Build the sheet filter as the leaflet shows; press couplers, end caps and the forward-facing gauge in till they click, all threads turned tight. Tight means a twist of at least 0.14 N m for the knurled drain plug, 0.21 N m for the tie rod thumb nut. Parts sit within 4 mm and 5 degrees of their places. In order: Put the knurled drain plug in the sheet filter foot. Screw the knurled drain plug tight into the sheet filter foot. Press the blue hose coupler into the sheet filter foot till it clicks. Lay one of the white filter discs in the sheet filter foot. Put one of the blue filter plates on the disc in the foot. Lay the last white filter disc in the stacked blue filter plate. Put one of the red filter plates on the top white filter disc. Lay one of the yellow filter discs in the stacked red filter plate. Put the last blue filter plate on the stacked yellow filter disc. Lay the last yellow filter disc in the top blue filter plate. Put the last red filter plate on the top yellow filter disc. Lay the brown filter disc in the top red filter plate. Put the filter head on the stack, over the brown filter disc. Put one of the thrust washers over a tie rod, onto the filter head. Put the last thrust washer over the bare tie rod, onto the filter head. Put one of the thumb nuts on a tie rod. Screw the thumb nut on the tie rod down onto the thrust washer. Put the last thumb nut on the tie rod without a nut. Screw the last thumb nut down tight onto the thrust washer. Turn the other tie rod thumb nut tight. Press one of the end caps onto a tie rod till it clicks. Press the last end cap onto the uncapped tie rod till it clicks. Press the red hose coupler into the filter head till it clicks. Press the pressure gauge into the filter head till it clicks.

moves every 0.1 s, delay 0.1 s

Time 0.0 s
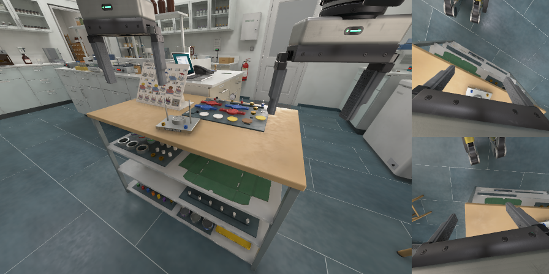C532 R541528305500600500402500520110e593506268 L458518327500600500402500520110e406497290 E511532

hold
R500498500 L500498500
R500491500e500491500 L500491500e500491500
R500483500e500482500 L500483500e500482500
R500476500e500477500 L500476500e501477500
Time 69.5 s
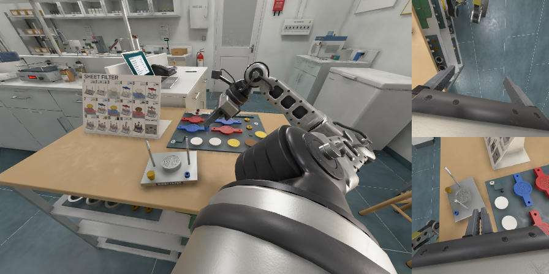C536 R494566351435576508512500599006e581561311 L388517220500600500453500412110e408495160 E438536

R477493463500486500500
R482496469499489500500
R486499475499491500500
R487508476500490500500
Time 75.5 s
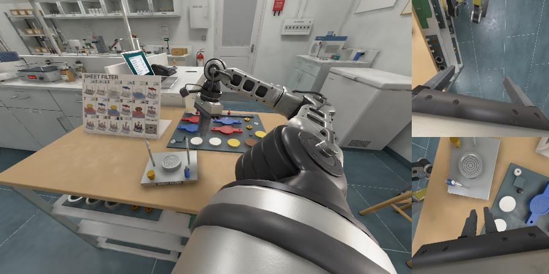C536 R493578354480597489454500589017e567546333 L388516220500600500453500412110e408495160 E438536

R514515518503500494500
R513514516503499495500
R512513516503499495500
R514515519504500494500e500501500
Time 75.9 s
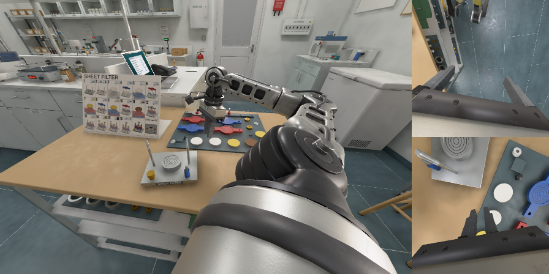C536 R499585362488599493453501588017e568545333 L388516220500600500453500412110e408495160 E438536

R517519523504499493500e499500501
R517518522504499494500e500500500
R514515518503499495500
R508508511502500497500
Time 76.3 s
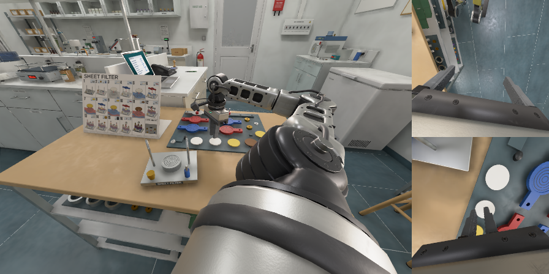C536 R506592371497600498452501588017e567545333 L388516220500600500453500412110e408495160 E438536

hold
hold
hold
hold
R500500500501500500540
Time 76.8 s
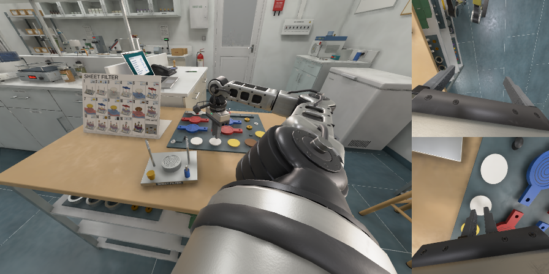C536 R508594374500600499452500588017e567545333 L388516220500600500453500412110e408495160 E438536

R500500500500500500540
R500500500500500500539
hold
hold
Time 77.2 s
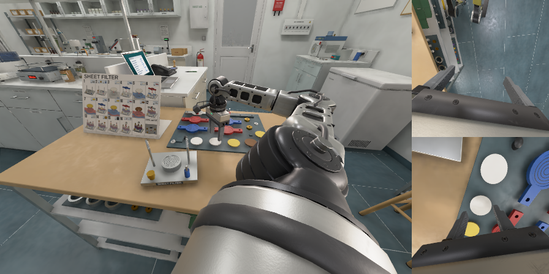C536 R508594374500600500452500588059e567545333 L388516220500600500453500412110e408495160 E438536

hold
hold
R499504500
R499509500
R499513500
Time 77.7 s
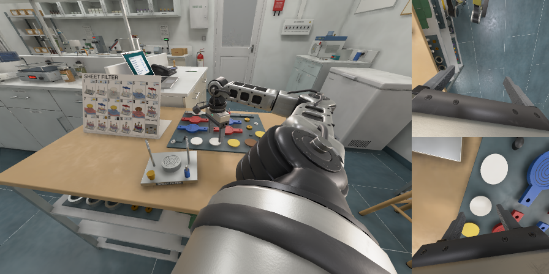C536 R508596374500600500452500588070e567545333 L388516220500600500453500412110e408495160 E438536

R499514500
R500513500
R500510500
R500506500
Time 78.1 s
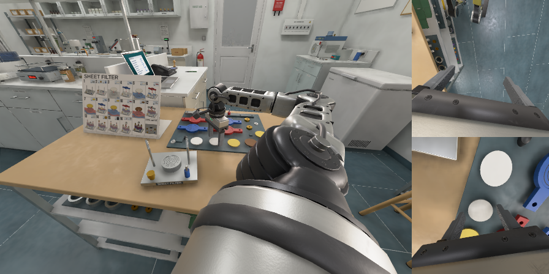C536 R507601374500600500452500588070e567544333 L388516220500600500453500412110e408495160 E438536

hold
hold
R500500500500500500460
R500500500500500500460
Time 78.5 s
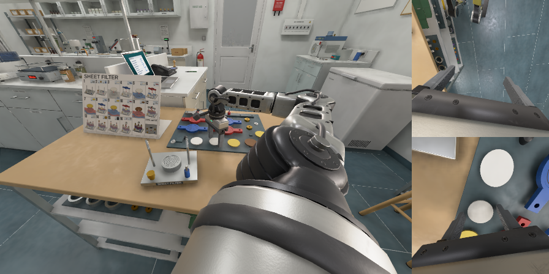C536 R507602374500600500452500588070e567544333 L388516220500600500453500412110e408495160 E438536

R500500500500500500460
R500500500500500500490
R500499500500500500490
R500492500500500500490
R499483499
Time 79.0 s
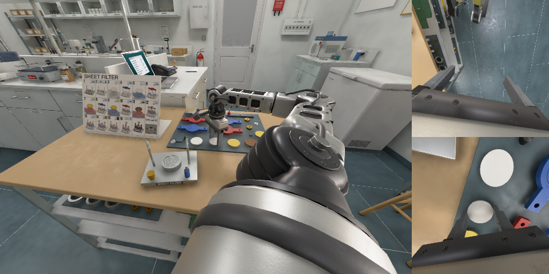C536 R507602374500600500452500588054e567544333 L388516220500600500453500412110e408495160 E438536

R495469496e497503502
R489457491500501500500
R482454485500502500500
R476458479
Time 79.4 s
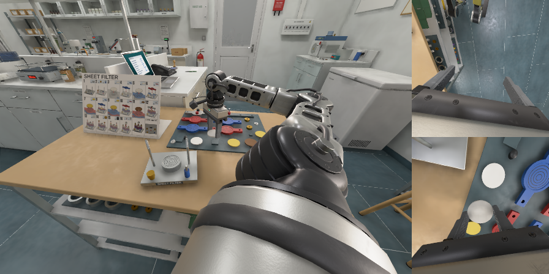C536 R504587371500600500453499588054e566545334 L388516220500600500453500412110e408495160 E438536

R470464474500501499500
R466469471
R469477473499501500500
R474484478
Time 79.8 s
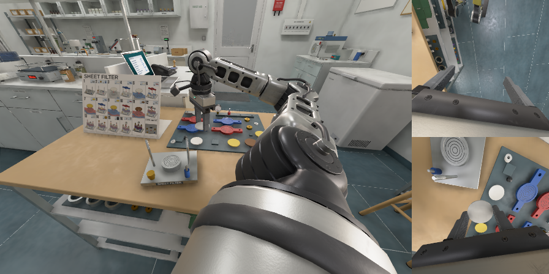C536 R491572360501600501455499589054e558540340 L388516220500600500453500412110e408495160 E438536

R478489482499501501500
R478492482500501500500
R472496476500501500500
R464500469500501500500
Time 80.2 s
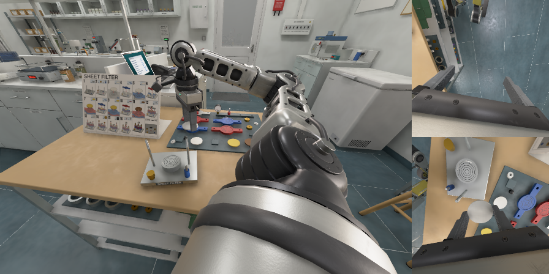C536 R481567352500600500456500590054e550535344 L388516220500600500453500412110e408495160 E438536

R464514469500501500500
R469530474500502500500e476491506
R479543482
R487548489500501501500
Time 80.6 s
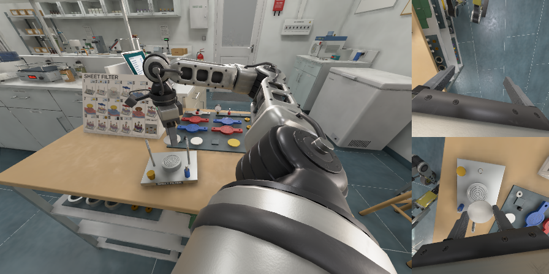C536 R466576340501600501458500591054e538531348 L388516220500600500453500412110e408495160 E438536

R494543495
R498530499500501501500
R500516500
R501506500
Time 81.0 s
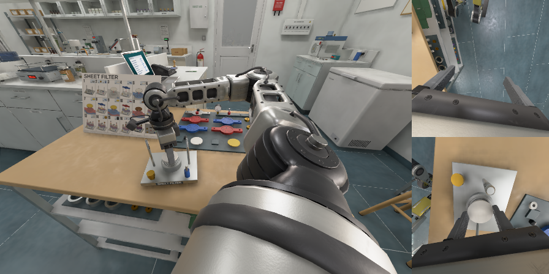C536 R464591337500600500460500591054e535533349 L388516220500600500453500412110e408495160 E438536

hold
hold
R500504500
R500508500
R500509500
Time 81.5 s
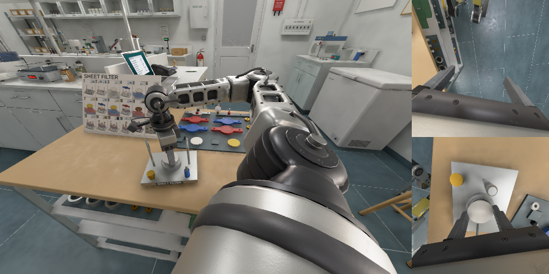C536 R464593337500600500459500591054e535533349 L388516220500600500453500412110e408495160 E438536

R500507500
R500504500
hold
hold
